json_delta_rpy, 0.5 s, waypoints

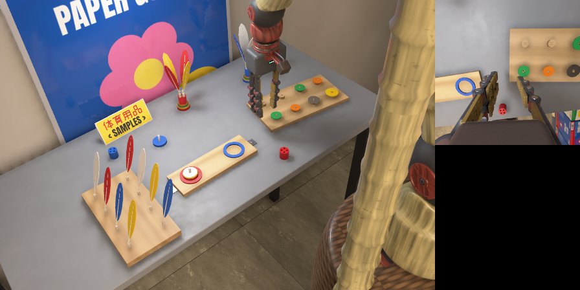R 597 48 88, 0 1 -100, 17 -98 -1, 40. Base. Camera -275 441 873, 69 -20 -70, -34 -94 -7

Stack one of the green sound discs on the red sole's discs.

{"arm": {"position": {"x": 14.1, "y": -40.2, "z": -13.0}, "rotation": {"roll": -0.9, "pitch": -0.3, "yaw": -2.1}}}
